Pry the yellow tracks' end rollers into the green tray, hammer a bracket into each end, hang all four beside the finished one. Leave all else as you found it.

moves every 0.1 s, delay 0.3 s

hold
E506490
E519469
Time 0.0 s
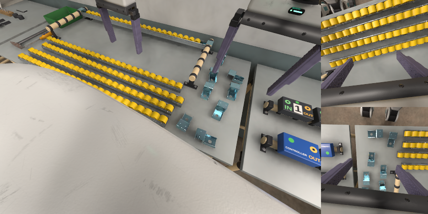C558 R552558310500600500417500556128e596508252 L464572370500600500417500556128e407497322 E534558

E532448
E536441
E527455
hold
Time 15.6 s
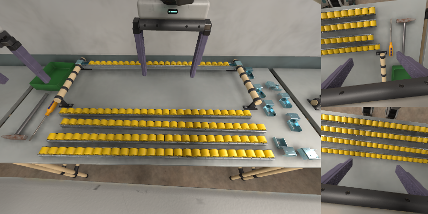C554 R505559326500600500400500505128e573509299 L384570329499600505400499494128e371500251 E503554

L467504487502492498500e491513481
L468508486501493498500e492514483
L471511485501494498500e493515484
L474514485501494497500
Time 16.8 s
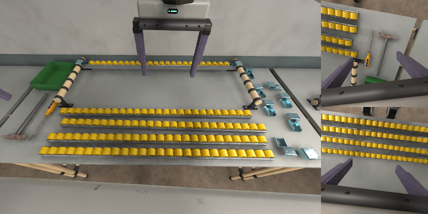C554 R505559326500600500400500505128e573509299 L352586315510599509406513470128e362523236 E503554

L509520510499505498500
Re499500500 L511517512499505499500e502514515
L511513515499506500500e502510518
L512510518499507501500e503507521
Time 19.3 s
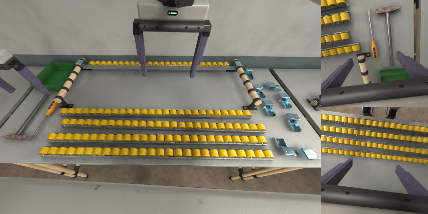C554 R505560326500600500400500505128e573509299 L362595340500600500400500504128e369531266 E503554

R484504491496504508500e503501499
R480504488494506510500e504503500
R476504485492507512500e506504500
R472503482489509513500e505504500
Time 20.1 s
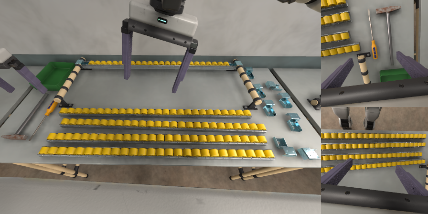C554 R488562316472595483406476524128e575511299 L362594340500600500400500503128e369531266 E503554

R459479481476520519500e510508499
R460474485473522519500e510507499
R462468491470525518500e511509499
R465465501466527517500e511511499
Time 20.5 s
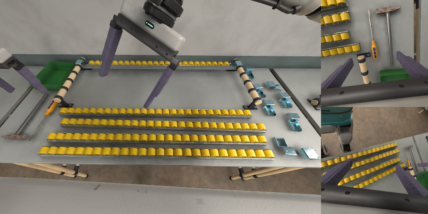C554 R471556306442575469425466557128e579514298 L362594340500600500400500503128e369531266 E503554

R470463511463528517500e512510498
R476465523461530516500e511510498
R483469535458532514500e511511498
R491477545455532513500e510510498
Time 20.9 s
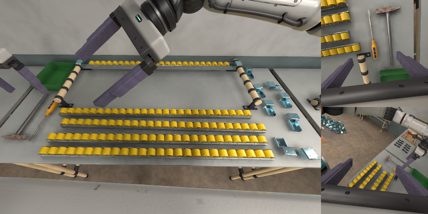C554 R456541306414540469462489592128e583517298 L362594340500600500400500503128e369531266 E503554

R499487553454533512500e512510497
R505498556453533511500e509511498
R511506552453532510500
R514516544453530508500
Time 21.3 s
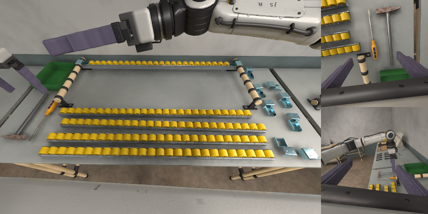C554 R451531324401511499505550587128e588521297 L362594340500600500400500503128e369531266 E503554

R515523533454528507500
R515531521455526505500e500501500
R517540508456525501500e498503501
R520548495457524498500e497500501
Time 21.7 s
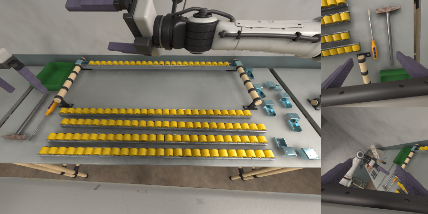C554 R456537343408512537522594525128e590523296 L362594340500600500400500503128e369531266 E503554

R523553484459523495500e497498501
R527555475462521492500e497499501
R531555465464520490500
R535552458467519487500
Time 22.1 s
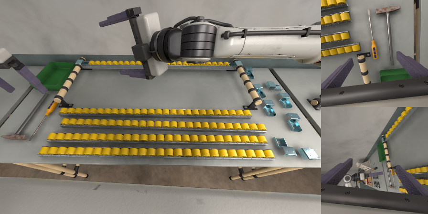C554 R465557342425543550520587456128e590524296 L362594340500600500400500503128e369531266 E503554

R538546453470517485500e497498501
R540540450473514484500e498498500
R541533450476512483500e499498500
R541525452480511482500e498498501 Le499496499
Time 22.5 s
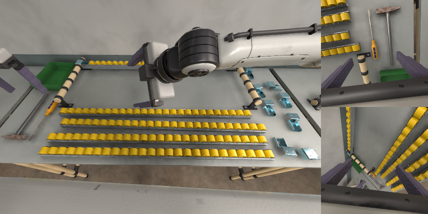C554 R480580325449577538513551415128e589523296 L362594340500600500400500503128e369531266 E503554

R539518455483509483500e497498501
R537513460485507484500e498498501
R534509465487506485500e499499501 L500501500500500500500
R529505471490505487500e497499501
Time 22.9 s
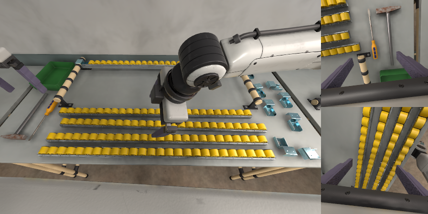C554 R497591303475595518506520402128e589522296 L362593340500600500400500503128e369530266 E503554

R523503477493503489500e498502502
R518501483494502492500e497501501 L500499500
R513501488496502494500
R507500494498501497500
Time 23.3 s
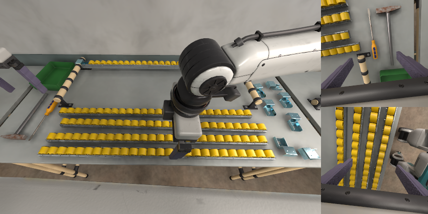C554 R511593290494600504500504400128e589523297 L362594340500600500400500503128e369530266 E503554

R502500498
hold
hold
R500522500500500500460 L500522500500500500460
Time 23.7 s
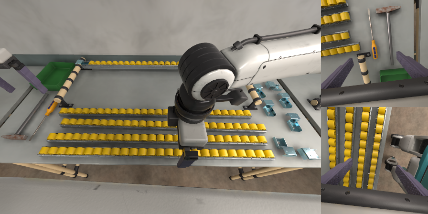C554 R514594287500600500499500400128e589523297 L362594340500600500400500503128e369530266 E503554

R500543500500500500460 L500544500500500500460
R499552500500500500460 L500553500500500500460
R499548500500500500460 L500548500
R500529500500500500460 L500529500501500500460
R500509500500500500464 L500509500501500500460
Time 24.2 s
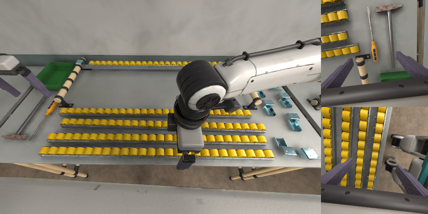C554 R514606287500600500499500400112e588532297 L362606340500600500400500503128e369534266 E503554

R500500500 L500500500501500500467
hold
hold
hold
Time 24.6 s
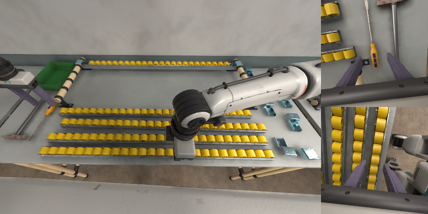C554 R514616287500600500499500400047e587536298 L362617340500600500400500504052e370537266 E503554

L500513500
L501526500
L501528501
L501521501
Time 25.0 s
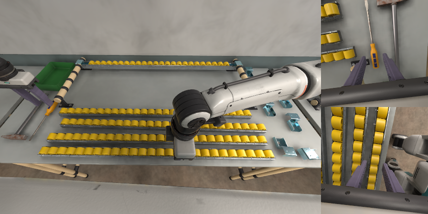C554 R514616287500600500499500400047e587536298 L362619340500600501400500503050e370537267 E503554

L500511500500500500500
hold
hold
L500499500500500500460
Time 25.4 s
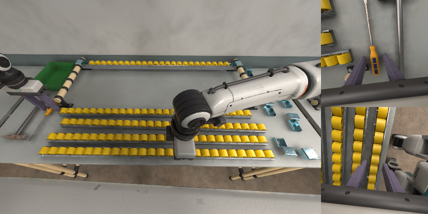C554 R514616287500600500499500400047e587536298 L362628340500600500400500503050e371540268 E503554

L500499500500500500460
L500500500500500500460
hold
hold
L500500500500500500467
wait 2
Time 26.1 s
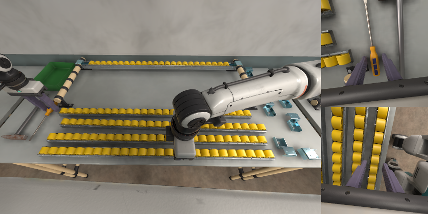C554 R514616287500600500499500400047e587536298 L362628340500600500400500503024e371540268 E503554

R500502500 L500498500
R500510500 L500486500
R500520500 L499473498500499500500
R501525499 L495473491500492502500
R500523500 L491480482500484504500
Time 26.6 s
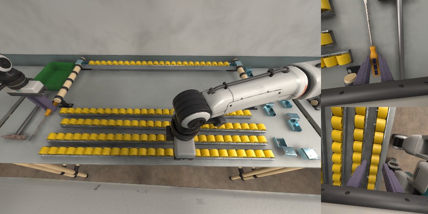C554 R514617287500600500499500400047e587537298 L362627340500600500400500504022e371540268 E503554

R500514500 L487486475501478506500
L485489471502474507500
L484491469502472506500
L484491468503472506500
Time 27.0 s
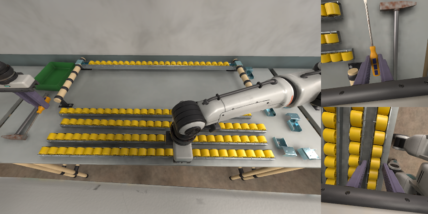C554 R514627287500600499499499400047e586542297 L360617335496600501401496487022e366536259 E503554

R500500500 L484491468504473507500
L484491468504473507500
L484491469505472507500
L484491469506472507500
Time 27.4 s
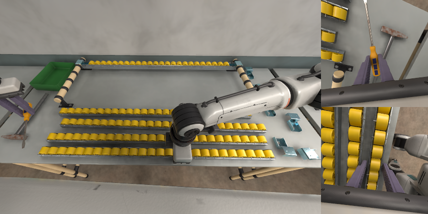C554 R514627287500600500499500400047e587542297 L353613322485599501415487448022e362533245 E503554

L484491469507473507500
L484491469507473506500e499497470
Re498496501 L484491469508473506500e501499470
L485491469509474507500
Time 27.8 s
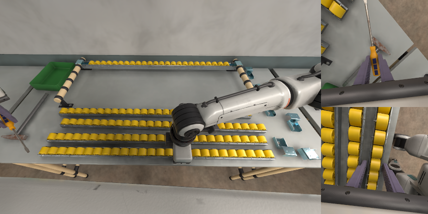C554 R514627287500600500499500400047e587543297 L346609308473596501445486418022e361530231 E503554

L486493471509476507500
L488497474508479506500
L496508484505486503500
L503517494
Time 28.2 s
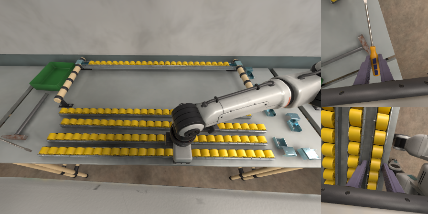C554 R514627287500600500499500400047e586542297 L339605294463593501482494402022e362529218 E503554

L504514499
L502505500500500500500
hold
hold
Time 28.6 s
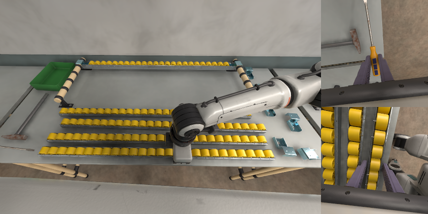C554 R514627287500600500499500400047e586542297 L338609289459591500499500400022e363529216 E503554

R500500500500500500460 L505502500
R500500500500500500460 L510505500
R500500500500500500460 L513506500
L512505500
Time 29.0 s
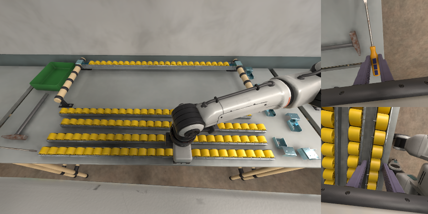C554 R514627287500600500499500400047e586542297 L338610289459591500499500400022e363529216 E503554

L509507499
R500500500500500500490 L507508499
R500500500500500500490 L509506500
R500500500500500500490 L511501500500500501500
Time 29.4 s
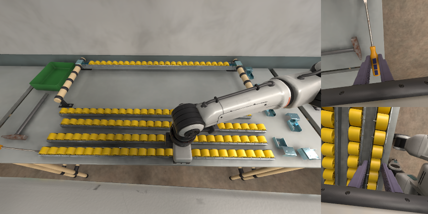C554 R514627287500600500499500400039e586542297 L343612289459591501499500400022e362529217 E503554

L510494500500500506500
L509488500501500510500
L508485500501500512500
L508485500500499512500
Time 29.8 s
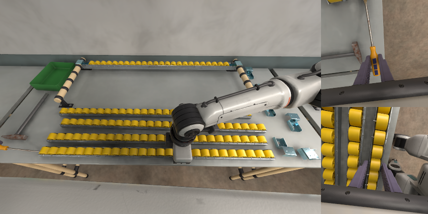C554 R514627287500600500499500400040e586542297 L347614288459591500499500400022e362529218 E503554

L508486500500499511500
L508487500500500510500
L507492500500500507500
L505497500
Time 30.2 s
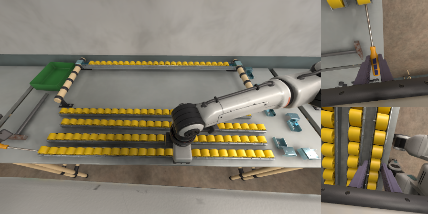C554 R514627287500600500499500400040e586542297 L351607288443582501499501400022e361529222 E503554

L502500500
L499501500
L489502500500500497500
L478503500500500494500e502500483
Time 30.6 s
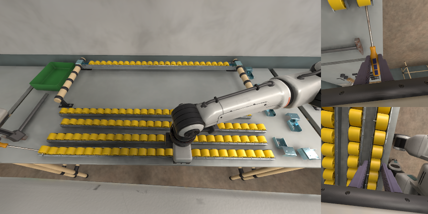C554 R514627287500600500499500400040e586542297 L353605288437577501500501400022e361529225 E503554

L473502500500500492500e503500481
L475500501500500492500e502500482
L484498501500501495500
hold
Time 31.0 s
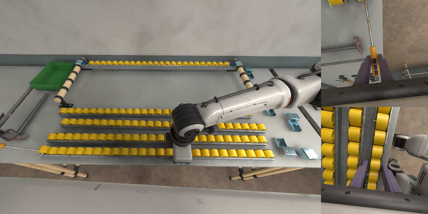C554 R514627287500600500499500400040e586541297 L347605288442581501500501400022e362529219 E503554

hold
hold
R499500500500500500510
R499500500500500500507
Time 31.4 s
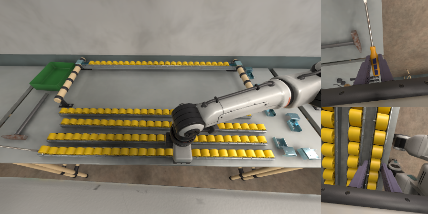C554 R514627287500600500499500400040e586542297 L342605289447585501499501400022e362529217 E503554

hold
R500500500
R501497500 L500501502
R501481500 L498505514500499496500
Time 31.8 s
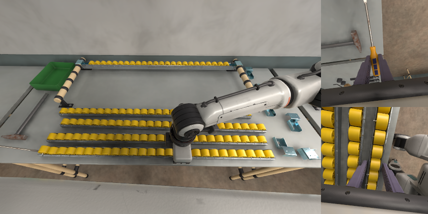C554 R514627287500600500499500400050e586542297 L342605289447585501499501400022e362529217 E503554

R500466504 L496510527500499492500
R500473524 L495511534500500491500
R501490541 L495510532500501492500
R501507536 L497506520500501495500
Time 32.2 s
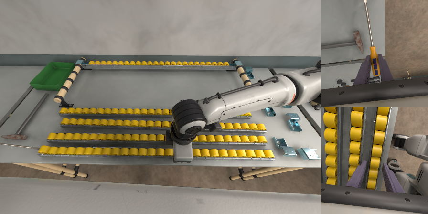C554 R514619287500600500499500400047e587537298 L341608294452588500500500400022e361530222 E503554

R500518520 L499502507
R500524507 L500500500501500500500
R500525502
R500516500
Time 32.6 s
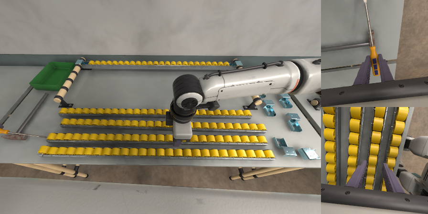C554 R514620301500600499499499400047e587537297 L339610303459591500499500400022e361531230 E503554

R500505500
hold
hold
R500500500500500500460 L508502500
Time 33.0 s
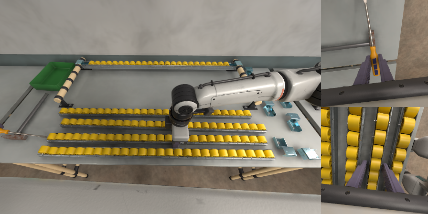C554 R514627301500600500499500400047e587541297 L339611303459591501500500400022e361531230 E503554

R500500500500500500460 L515506500500501500500
R500500500500500500460 L514508499
L509508499
L509505500
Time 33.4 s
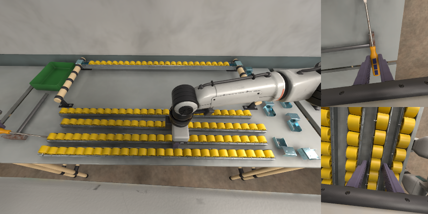C554 R514627301500600500499500400047e587541297 L343612303459591501499500400022e361531231 E503554

R500500500500500500490 L511501500
R500500500500500500490 L511494500500500505500
R499500500500500500490 L512489501500501508500
L508485500500500511500
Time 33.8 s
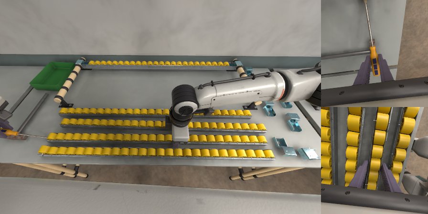C554 R515627301501600500499500400040e587541297 L346614303458591501499500400022e361531232 E503554

L508485500500500512500
L508486500500500512500
L508487500500499510500
L507492500500499506500
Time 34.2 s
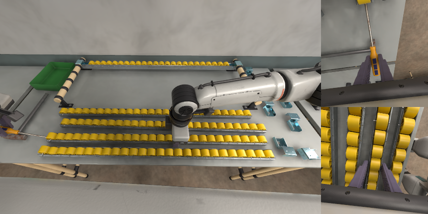C554 R514627301501600500499500400040e587541297 L351608303445584501498500400022e361532235 E503554

L505497500
hold
L499501500
L489502500500500497500
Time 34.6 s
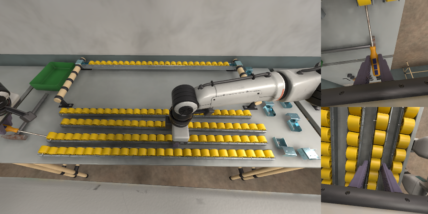C554 R514627301501600500499500400040e587541297 L354604303437578501499500400022e361533239 E503554

L478503500500500495500
L473502500500500492500
L474500501500500492500
L484499501500501495500
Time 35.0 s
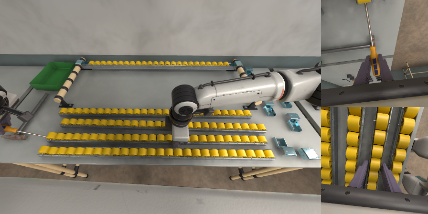C554 R514627301501600500499500400040e587541297 L349605303440580501499500400022e361532236 E503554

L495499500
L500499500500500500500
hold
R500500500500500500510
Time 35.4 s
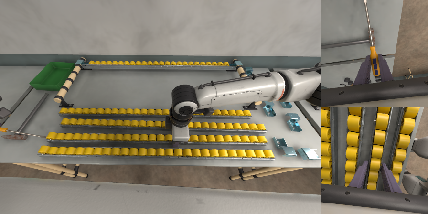C554 R514627301501600500499500400040e587541297 L342605303447585501498500400022e361531231 E503554

R500500500500500500507
hold
hold
R500498500 L500499502
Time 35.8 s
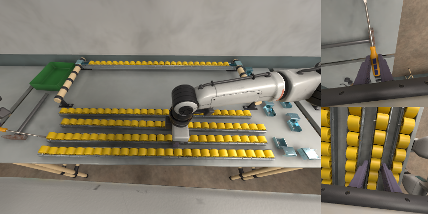C554 R514627301501600500499500400040e587541297 L342605303447585501499500400022e361531231 E503554

R500485500 L498493514500500496500
R500472502e503482501 L496486528500500493500
R500473515e502483501 L495483535500500491500
R501484527e500488501 L495484533500500492500
